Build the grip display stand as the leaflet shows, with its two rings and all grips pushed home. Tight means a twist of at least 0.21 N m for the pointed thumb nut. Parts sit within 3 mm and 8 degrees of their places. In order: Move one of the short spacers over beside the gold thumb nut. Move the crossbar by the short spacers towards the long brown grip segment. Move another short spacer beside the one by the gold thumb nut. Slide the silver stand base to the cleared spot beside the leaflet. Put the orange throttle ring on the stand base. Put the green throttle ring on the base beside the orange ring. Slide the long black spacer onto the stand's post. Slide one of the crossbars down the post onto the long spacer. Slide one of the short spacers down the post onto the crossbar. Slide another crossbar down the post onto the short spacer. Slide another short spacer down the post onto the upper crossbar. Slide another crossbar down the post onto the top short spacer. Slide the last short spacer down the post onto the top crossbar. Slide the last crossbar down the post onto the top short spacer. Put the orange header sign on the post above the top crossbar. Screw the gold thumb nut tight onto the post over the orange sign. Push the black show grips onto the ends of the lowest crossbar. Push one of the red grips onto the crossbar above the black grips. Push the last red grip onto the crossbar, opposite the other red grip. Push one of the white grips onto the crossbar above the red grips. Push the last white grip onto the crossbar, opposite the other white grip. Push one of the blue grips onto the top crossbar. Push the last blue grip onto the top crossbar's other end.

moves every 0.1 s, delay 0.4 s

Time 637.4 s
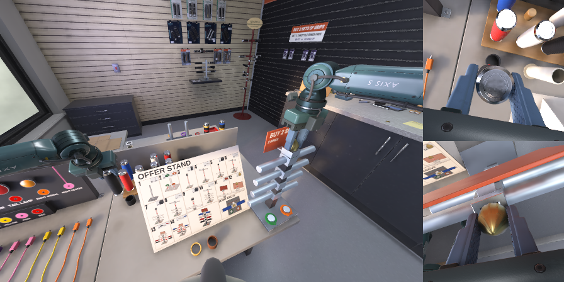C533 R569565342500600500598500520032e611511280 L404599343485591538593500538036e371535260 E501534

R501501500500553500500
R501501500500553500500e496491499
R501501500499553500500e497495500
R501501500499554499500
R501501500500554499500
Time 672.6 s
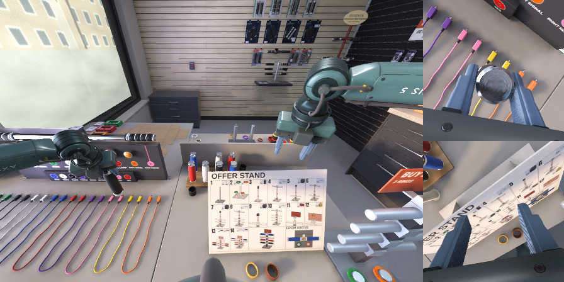C533 R557563330509597523594499466056e613508275 L404599343485591538593500538036e371534260 E501534

R464535536505477501500
R464535536504477501500
R464535536504477502500
R463535536504477502500
R465533535504478502500
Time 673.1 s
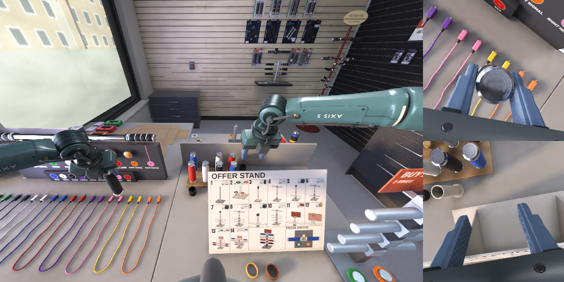C533 R538583351497595531600500509056e599516292 L404599343485591538593500538036e371534260 E501534

R467531532504480502500
R475524525504484502500
R484516517503489502500
R493507508
hold
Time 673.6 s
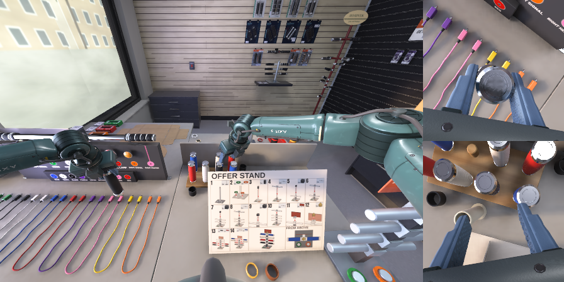C533 R518601370482593532587500550056e582533304 L404599343485591538593500538036e372534260 E501534

R500499501
R500500501500500500500
hold
hold
R503509501
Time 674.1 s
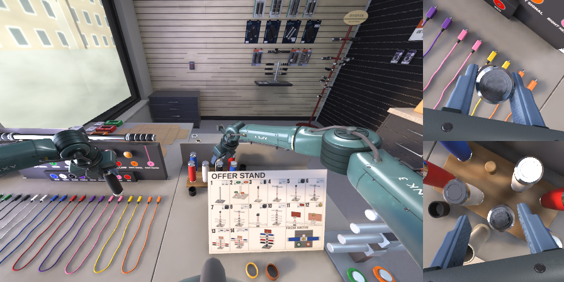C533 R510609378474591531577500564056e573542306 L404599343485591538593500538036e372534260 E501534

R506520503
R504526502
R501526500
R500522499
R500515500
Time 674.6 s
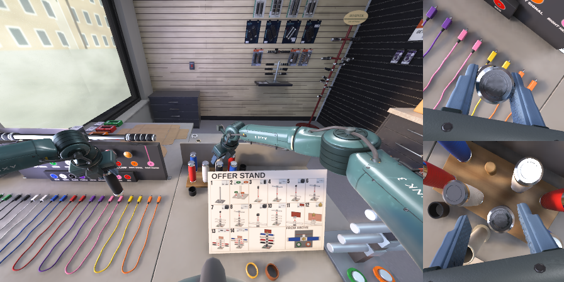C533 R510610379474591531577500564056e572543306 L404599343485591538593500538036e372534260 E501534

R500507500
hold
hold
R500500500500500500460
R500500500500500500460
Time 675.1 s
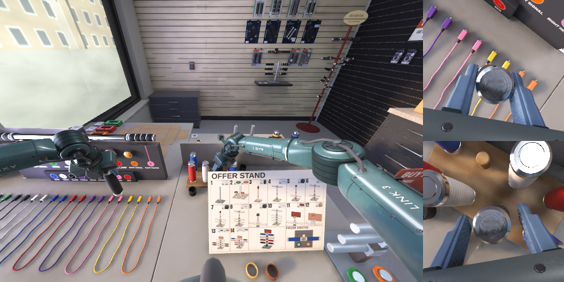C533 R511623379474591531577500564056e570550306 L404599343485591538593500538036e371534260 E501534

R500500500500500500460
R500500500500500500460
R500500500500500500464
hold
hold
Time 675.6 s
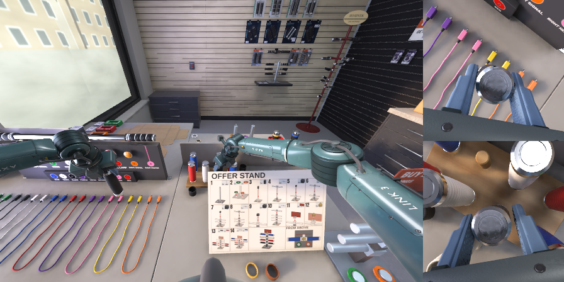C533 R511623379474591531577500564040e570550306 L404599343485591538593500538036e371534260 E501534

hold
R500489500 L509500490494495498500
R501476500 L519501480488490495500
R502464501501501501500 L529500471484486491500
R503458501502502502500e512473499 L536500465480482488500e502498507
R506448502504504503500 L539500462479480485500e507497513
R509441502505506504500 L540500462480480484500e505497509
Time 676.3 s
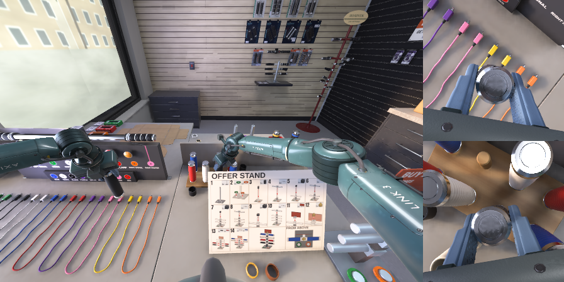C533 R511620379474591531577500564036e570549306 L407600340485594531590500543036e372533261 E501534

R511437503506508504500 L541499462481481482500
R511438502506508505500 L540499464483482481500
R514438503506508505500 L532498472487484484500
R521442503506508504500 L523498481491489489500
R535458503507507504500 L512499490495494494500
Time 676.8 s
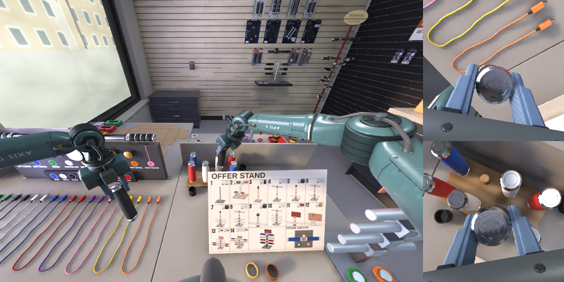C533 R515593380472588539581500558036e579533304 L426600320506600494571500571036e375532267 E501534

R545476502507507503500 L504499497
R541490501505505502500
R529496501503504502500
R514500500
hold
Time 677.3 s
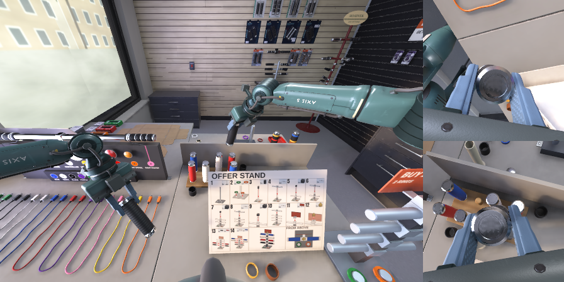C533 R528565381472580554589500545036e592520297 L439599309530593481554500584036e374534265 E501534

R500500500 L500500500
hold
hold
hold
L500500499500500499500
hold
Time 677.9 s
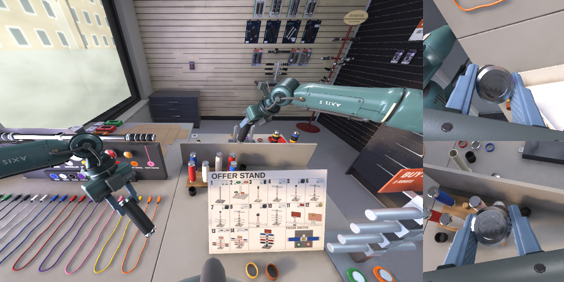C533 R539563381474577558591500541036e602520291 L439599310530594481554500584036e374534265 E501534

hold
L500500500
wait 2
B500499500
B499497500
B499494500
B498490500
B497486500
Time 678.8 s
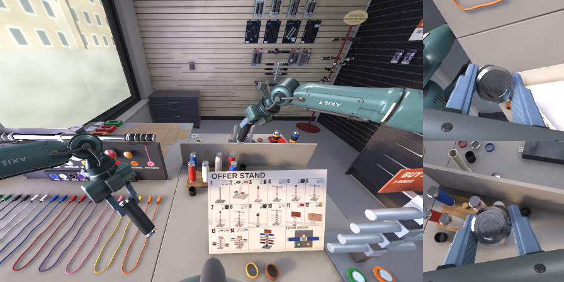C533 R539564381474577558591500541036e601520291 L439600309530593481554500584036e373534265 E501534

B496483500
B496481500
B496478500
B495475499
B495472499
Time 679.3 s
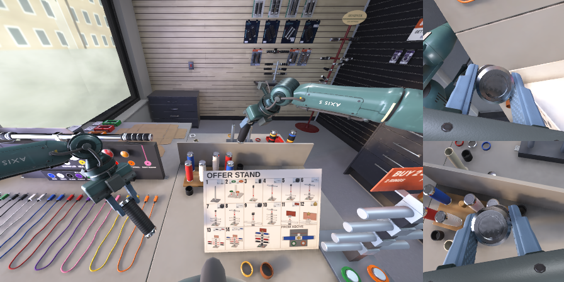C533 R539564381474577558591500541036e601520292 L439600309530593481554500584036e372534265 E501534

B494470500
B494468500
B493467500
B493465500
B493464500
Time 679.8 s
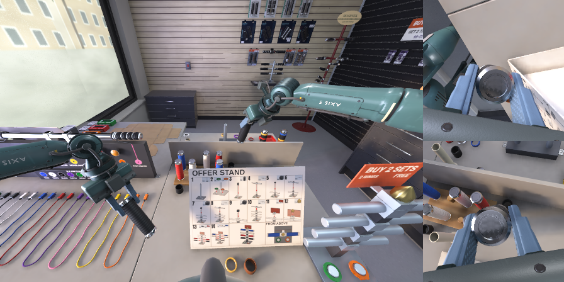C533 R539563381474577558591500541036e600520292 L439600309530593481554500584036e372534265 E501534

B493462500
B492462499
B492461499
B492461500
B493462500
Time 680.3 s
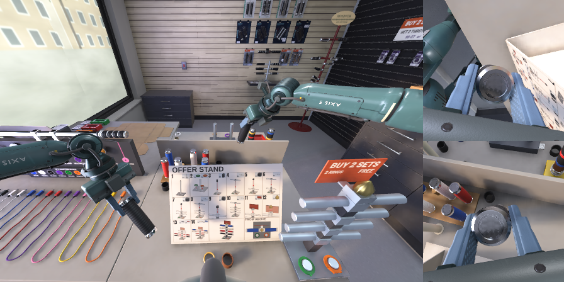C533 R539563381474577558591500541036e599520292 L439600309530593481554500584036e371534265 E501534

B493462500
B493463500
B492464500
B493465499
B493467500
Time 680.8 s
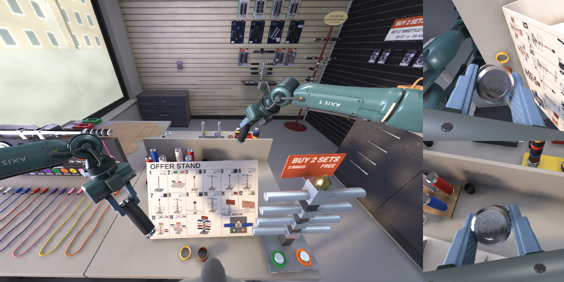C533 R538564381473577558591500541036e599520292 L439600309530593481554500584036e371534265 E501534

B494469500
B494471500
B495474500
B495476500
B496479500
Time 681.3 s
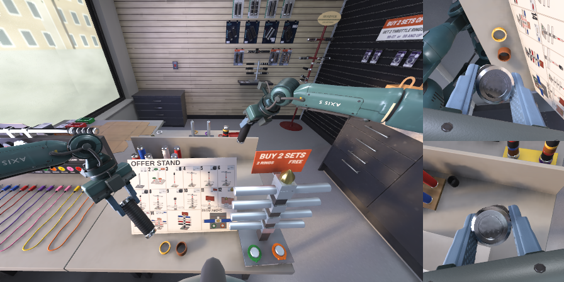C533 R538564381473577558591500541036e600520292 L439600309530593481554500584036e371534265 E501534

B496482500
B497485499
B498488499
B499491500
B499494500
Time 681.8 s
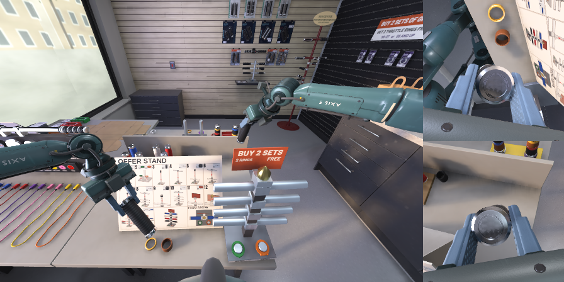C533 R538564381473577558591500541036e600520292 L439600309530593481554500584036e372534265 E501534

hold
hold
hold
hold
hold
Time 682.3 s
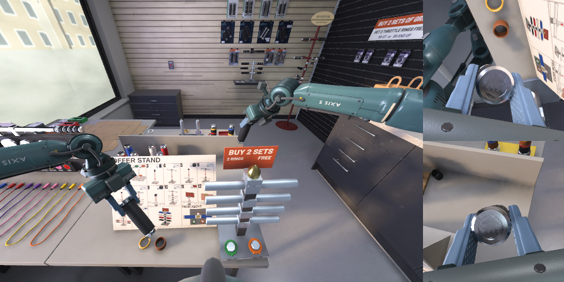C533 R538564381473577558591500541036e601520291 L439600309530593481554500584036e373534265 E501534

R510504494496502503500 L508505499497495495500
R521510487492504507500 L517511499494490489500
R533517480487506511500 L526517500491485482500
R542521475483508514500 L532520501491482478500
R547523472482510516500 L534521501492481476500
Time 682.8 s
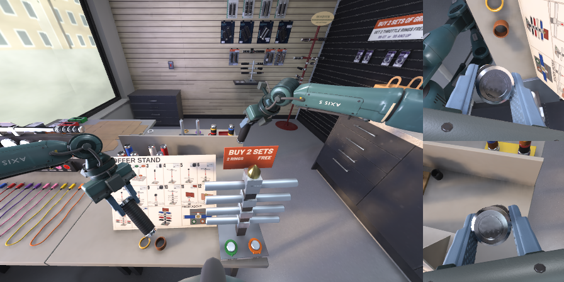C533 R539564380473577558591501541036e601520291 L440600309531593481553500585036e373534265 E501534

R548522471482510517500 L534520502493480475500
R548522471482510518500 L533520503495480474500
R548522471483510519500 L530519504497481475500
R547523471484510519500 L523515504499484480500
R545524470484509520500 L516510503500488486500
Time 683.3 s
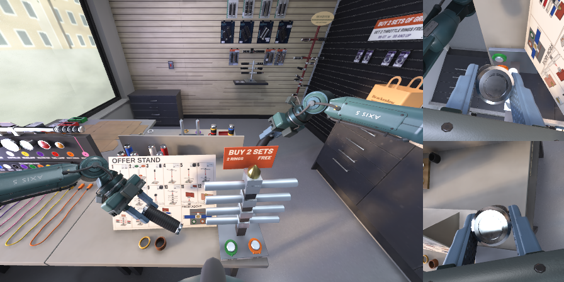C533 R560574368460583540592533522036e615528281 L455610309568571483525500597036e373542265 E501534

R540526467485509521500 L508505501500494493500
R536529464486510521500
R528531461487510521500
R519534458487510522500
R508535456488510523500 L500499500500500499500
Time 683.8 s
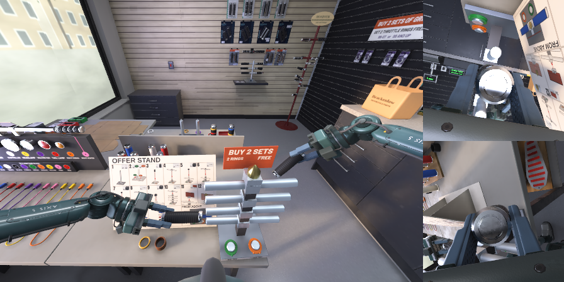C533 R585587351435572524573568492036e627539265 L468619311591542503496500600036e374555263 E501534

R500536455489510523500e505508481
R494535456490509522500
R492531461492508521500
R494524469494506517500 L500500500
R496516480496505511500
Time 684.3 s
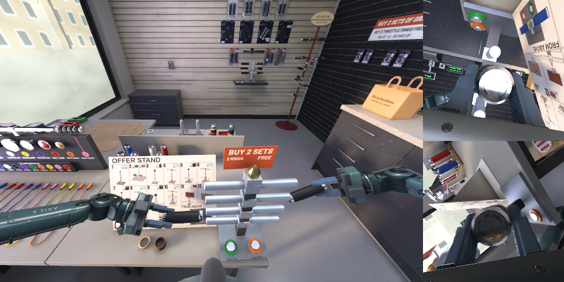C533 R595606329414545524535586463036e633547250 L468619311591541504496500600036e374556263 E501534

R498508490498502505500
R499502497499500502500
hold
hold
hold
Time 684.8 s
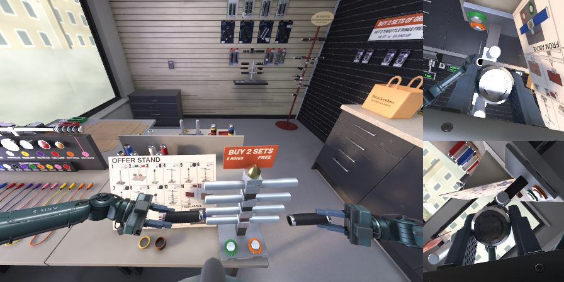C533 R592619312408521532503587450036e633552245 L468619311591541504496500600036e374556263 E501534

hold
R499499501
hold
R499499500
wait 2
R499507506500500501500 L500510501
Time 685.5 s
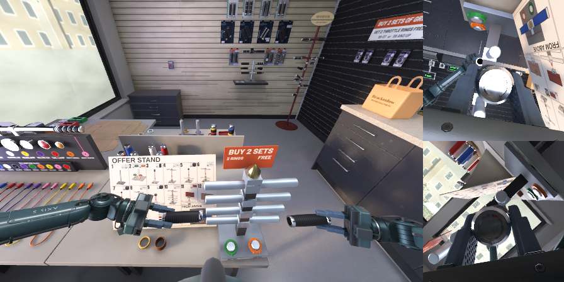C533 R592619312407521531502587450036e633552246 L468619311591541504496500600036e374556263 E501534

R498514512 L500521503500501500500
R496515513500500502500 L501525504500501501500
R495513510 L502522504
R492508506 L506514502
R490503502500501500500 L509505501500501500500
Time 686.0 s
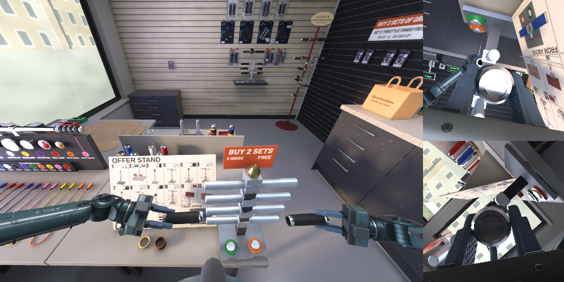C533 R592621314407520531502587450036e632554247 L468622311591541504496500600036e375557263 E501534

R489500500 L510501500
R490499499 L510500500
R490499499
R491499500 L502499500
hold
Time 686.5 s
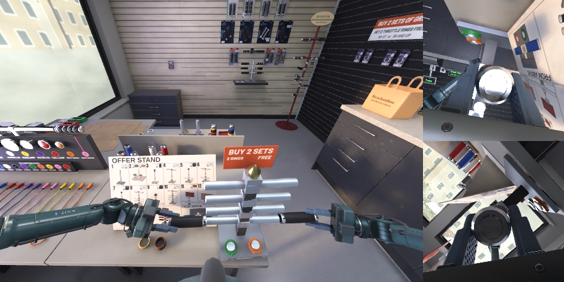C533 R588626318407519532500587450036e630559253 L471630312591542502498500600036e379562267 E501534

R499499500
hold
R500500500500500501500
hold
hold
